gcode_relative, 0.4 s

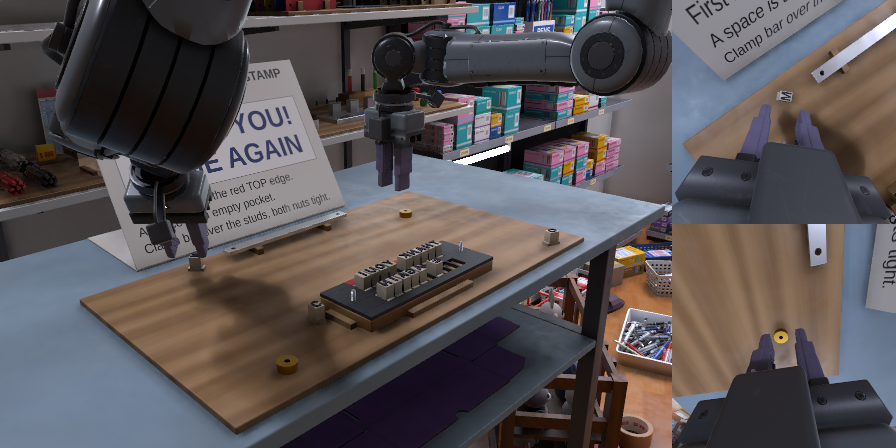R 430 -207 877, 0 0 -100, 100 -3 0, 28. L 474 175 862, 34 -36 -87, -73 -69 0, 32. Base. Camera -245 574 1177, 68 -65 -34, -70 -72 -3

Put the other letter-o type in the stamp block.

T2 G91 G1 X0.9 Y-0.6 Z5.0 A0.3 B0.4 C0.0 S32.2
